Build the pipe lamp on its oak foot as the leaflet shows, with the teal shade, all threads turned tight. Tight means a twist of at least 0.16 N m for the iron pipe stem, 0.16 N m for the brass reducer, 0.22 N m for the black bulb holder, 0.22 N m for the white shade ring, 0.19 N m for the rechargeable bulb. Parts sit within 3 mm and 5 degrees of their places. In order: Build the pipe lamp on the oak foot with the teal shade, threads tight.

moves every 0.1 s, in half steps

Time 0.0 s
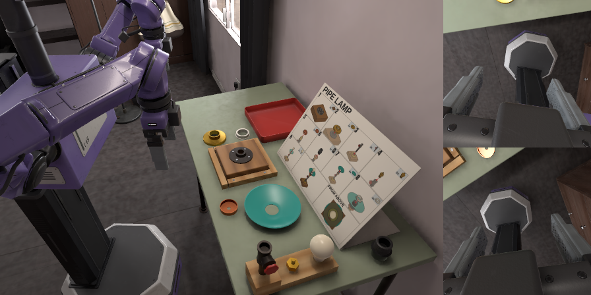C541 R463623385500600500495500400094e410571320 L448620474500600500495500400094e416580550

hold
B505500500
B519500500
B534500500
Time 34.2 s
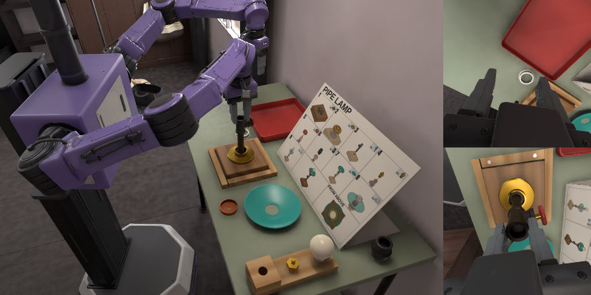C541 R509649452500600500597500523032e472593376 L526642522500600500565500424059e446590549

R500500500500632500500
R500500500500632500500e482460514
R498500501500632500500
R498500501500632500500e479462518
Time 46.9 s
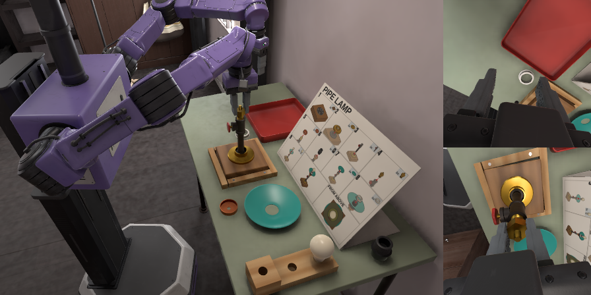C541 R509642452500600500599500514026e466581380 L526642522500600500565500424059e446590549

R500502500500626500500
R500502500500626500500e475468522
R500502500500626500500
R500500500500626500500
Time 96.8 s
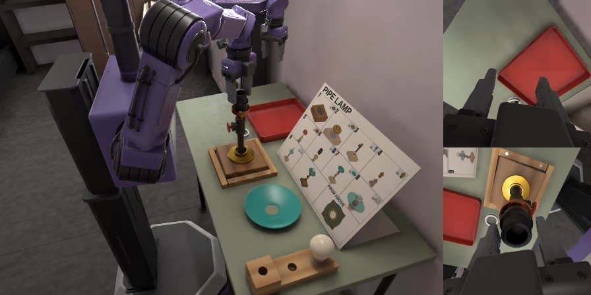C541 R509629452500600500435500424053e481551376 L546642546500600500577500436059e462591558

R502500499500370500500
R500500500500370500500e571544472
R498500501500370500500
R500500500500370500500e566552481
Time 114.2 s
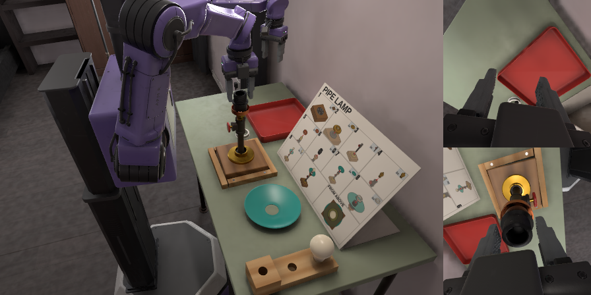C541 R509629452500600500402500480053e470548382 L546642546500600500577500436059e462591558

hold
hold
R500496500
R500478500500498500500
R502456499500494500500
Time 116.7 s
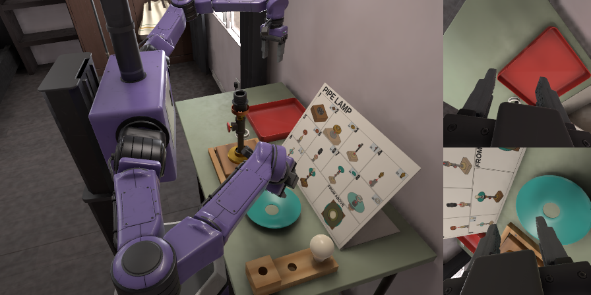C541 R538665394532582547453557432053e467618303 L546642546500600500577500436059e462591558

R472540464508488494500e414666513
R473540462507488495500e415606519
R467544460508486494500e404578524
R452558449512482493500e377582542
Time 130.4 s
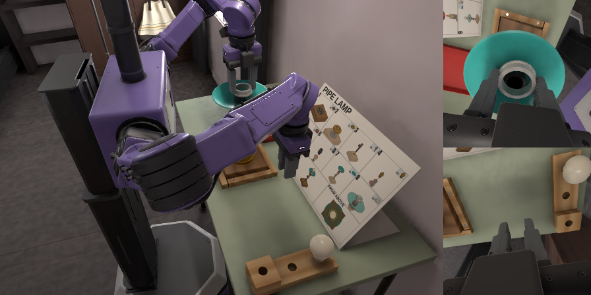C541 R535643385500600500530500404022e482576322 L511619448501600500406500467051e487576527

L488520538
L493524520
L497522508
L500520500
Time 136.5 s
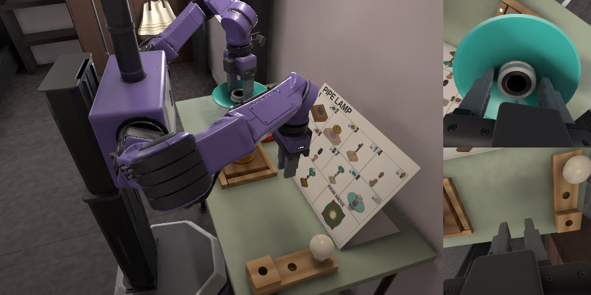C541 R535643385500600500530500404022e481576322 L509626452500600500436500577066e486580532

L500500500500372500500
L500500500500372500500
L500500500500372500500
L498500501500380500500
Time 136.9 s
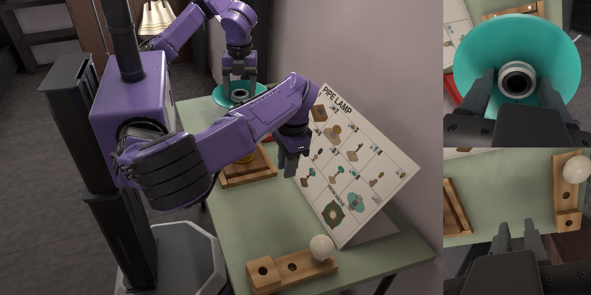C541 R535643385500600500530500404022e481576322 L510626452501600500400501502066e486580532

L498500501501420502500
L500500500501464502500
hold
L500500500
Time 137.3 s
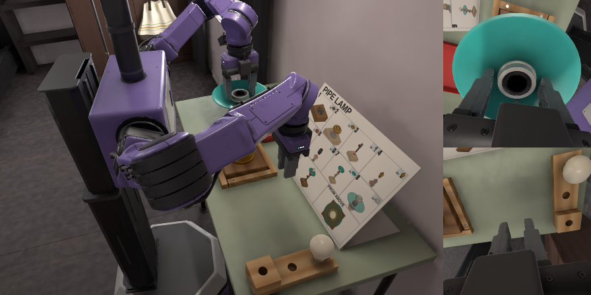C541 R535643385500600500530500404022e481576322 L510626452500600500406500466066e487580532

hold
L498498501499500498479
hold
L500500500
L500500500500500500500
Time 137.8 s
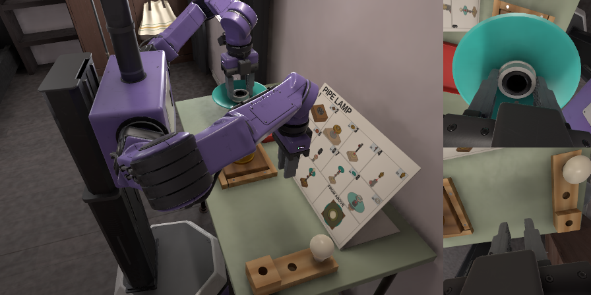C541 R535643385500600500530500404022e481576322 L509626452500600500406500466051e486580532

L500500500500526500492
L500500500500570500500
L500500500500608500500
L500500500500624500500
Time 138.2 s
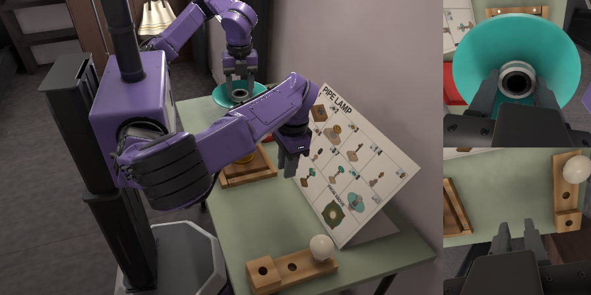C541 R535643385500600500530500404022e482576322 L509626452500600500400500505051e486580532

L500500500500628500500
L500500500500628500500
L500500500500628500500
L500500500500628500500
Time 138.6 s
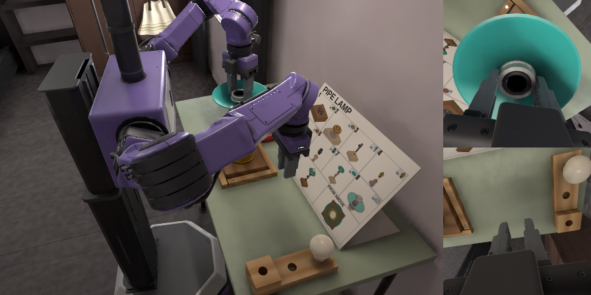C541 R535643385500600500530500404022e482576322 L510627452500600500438500578051e486579532

L500500500500628500500
L500500500500628500500
L500500500500628500500
L500500500500628500500
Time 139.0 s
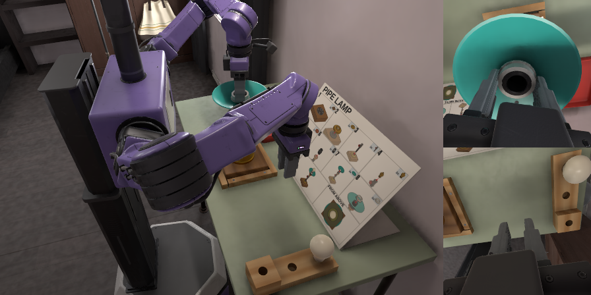C541 R535643385500600500530500404022e481576322 L510627452500600500518500598051e486579532

L498500501500628500500
L498500501500630500500
L500500500500630500500
L500500500500628500500
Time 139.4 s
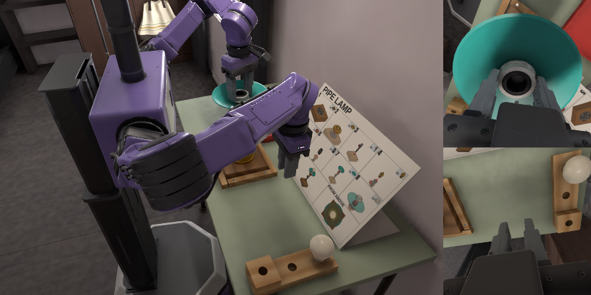C541 R535643385500600500530500404022e481576322 L509627452500600500586500551051e485578532

L498500501500628500500
L498500501500628500500
L500500500500628500500
L500500500500628500500
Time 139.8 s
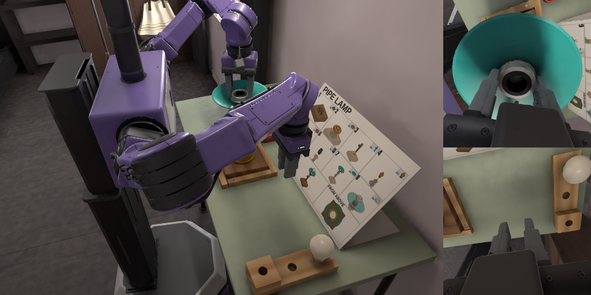C541 R535643385500600500530500404022e481576322 L509627452500600500595500468051e485578532

L500500500500628500500
L500500500500628500500
L500500500500628500500
L500500500500628500500
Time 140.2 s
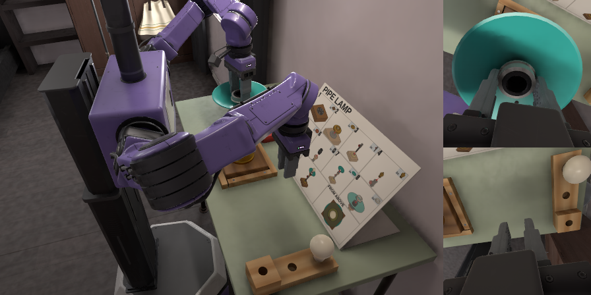C541 R535643385500600500530500404022e482576322 L509627452500600500539500408051e485578532

L500500500500602500500
L500500500500558500500
hold
hold
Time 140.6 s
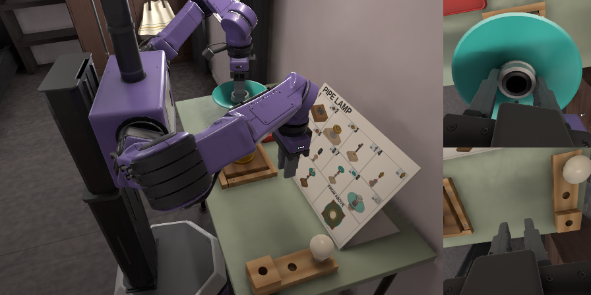C541 R535643385500600500530500404022e482576322 L509627452500600500493500400051e485578532

hold
L500500500500494500515
L500500500500482500500
L500500500500448500500e505506502
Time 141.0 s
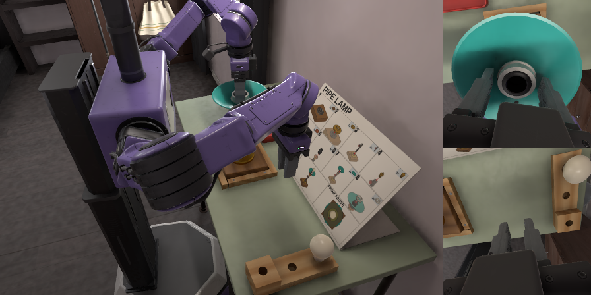C541 R535643385500600500530500404022e481576322 L509627452500600500501500400066e485578532

L500500500500414500500
L500500500500388500500
L501500502500378500500
L500500500500374500500
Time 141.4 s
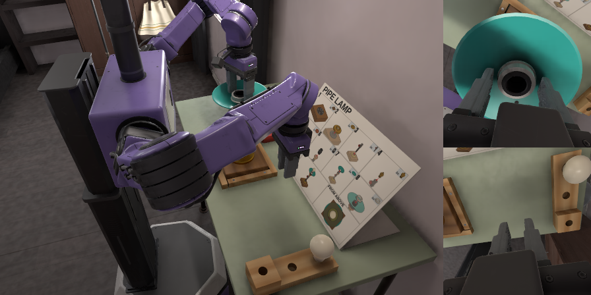C541 R535643385500600500530500404022e482576322 L510627452500600500568500426066e486578532

L500500500500372500500
L498500501500372500500
L498500501500372500500
L500500500500372500500
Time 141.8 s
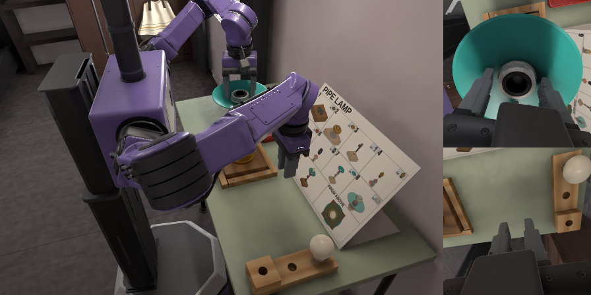C541 R535643385500600500530500404022e482576322 L509627452500600500600500503066e486578532

L500500500500372500500
L500500500500372500500
L500500500500372500500
L500500500500372500500
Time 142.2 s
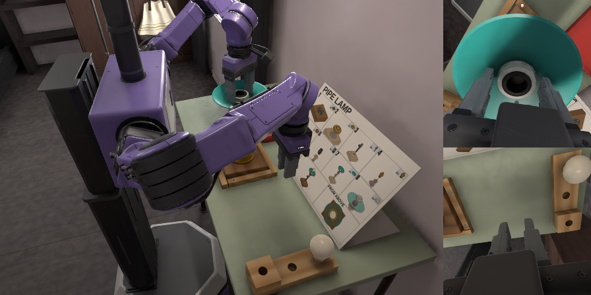C541 R535643385500600500530500404022e482576322 L509627452500600500564500577066e486579532

L500498500500372500500e503508503
L500498500500372500500
L500500500500372500500
L500500500502372499500
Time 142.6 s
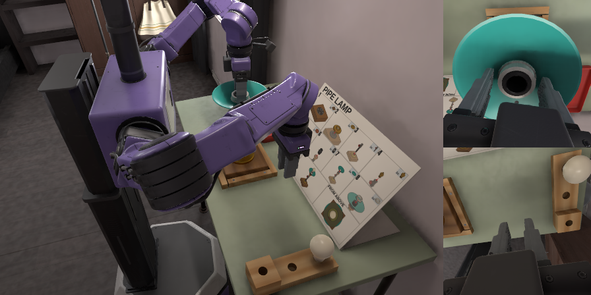C541 R535643385500600500530500404022e482576322 L510627452500600500484500599066e486580532

L500500500502372499500
L500500500500372500500
L500500500500372500500
L498500501500372500500
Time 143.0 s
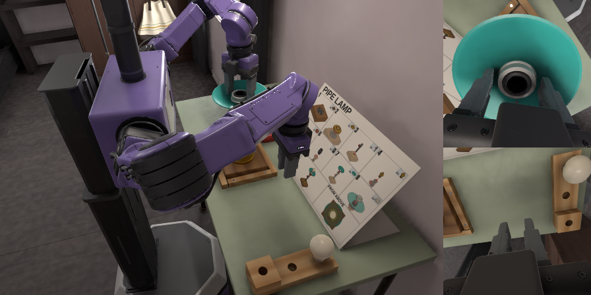C541 R535643385500600500530500404022e482576322 L510627452500600500415500552066e486580532

L498500501500372500500
L500500500500372500500
L500500500500380500500
L500500500500420500500
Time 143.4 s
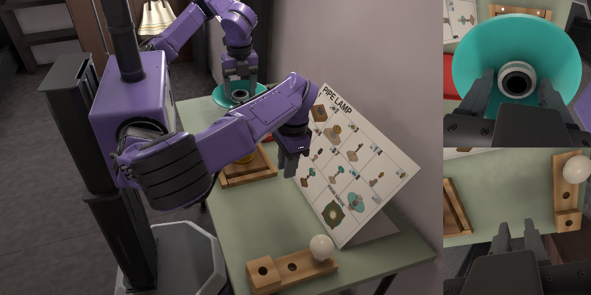C541 R535643385500600500530500404022e482576322 L509627452501600500403501474066e487580532

L500500500500464500500
hold
hold
hold
L500500500500500500479
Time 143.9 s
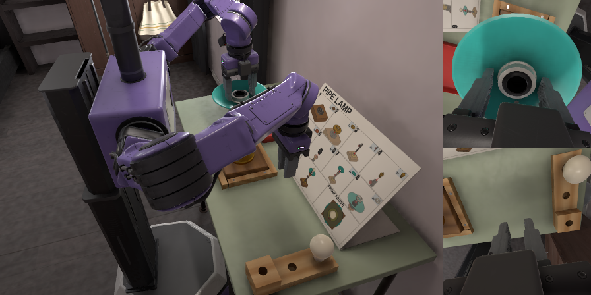C541 R535643385500600500530500404022e482576322 L510627452500600500406501467066e487580532

hold
hold
hold
L500500500500526500500
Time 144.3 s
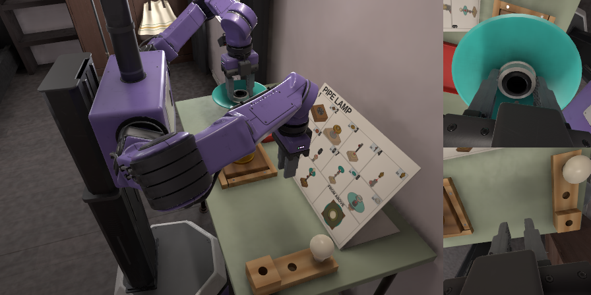C541 R535643385500600500530500404022e482576322 L509627452500600500405501467051e487580532

L500500500500572500492
L500500500500608500500
L500500500500624500500
L498500501500628500500
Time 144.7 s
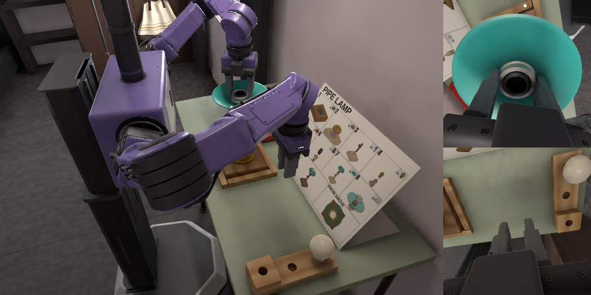C541 R535643385500600500530500404022e482576322 L509627452500600500407500536051e486580532

L498500501500628500500
L500500500500628500500
L500500500500628500500
L500500500500628500500
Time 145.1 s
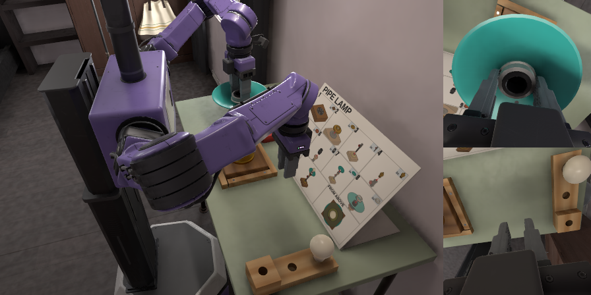C541 R535643385500600500530500404022e482576322 L509627452500600500466500594051e486579532

L500500500500628500500
L500500500500628500500
L500500500500628500500
L500500500500628500500
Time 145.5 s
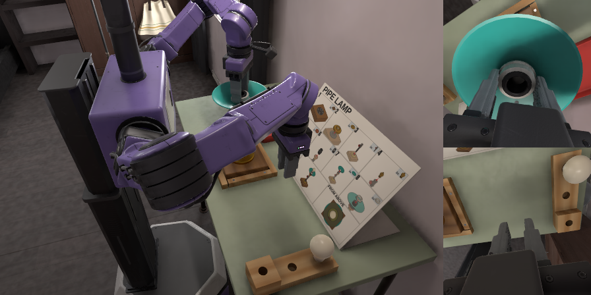C541 R535643385500600500530500404022e482576322 L509627452500600500548500588051e486579532

L500500500500628500500
L500500500500628500500
L500500500500628500500
L500500500500628500500
